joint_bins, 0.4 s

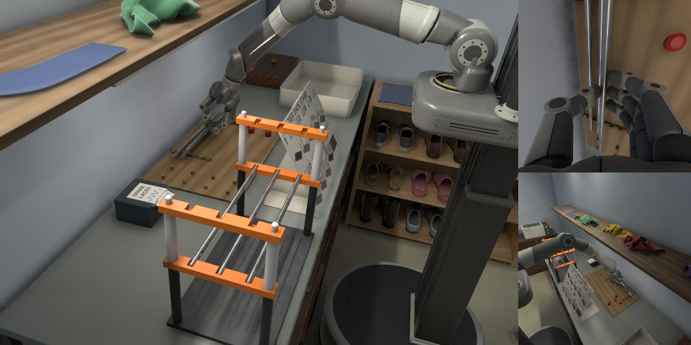R joints -3 71 -20 68 39 30 134, 829 -102 78, 38 -1 -93, -93 2 -38, 7, tips 0 -17 175, 30 13 177, 0 13 177, -30 13 177. Torso joints 913. Base. Camera 262 1267 820, 22 -81 -54, -95 -30 5

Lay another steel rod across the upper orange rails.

125 106 137 157 137 111 122 0 128 128 128 128 128 128 128 127 128 128 127 128 128 128 128 128
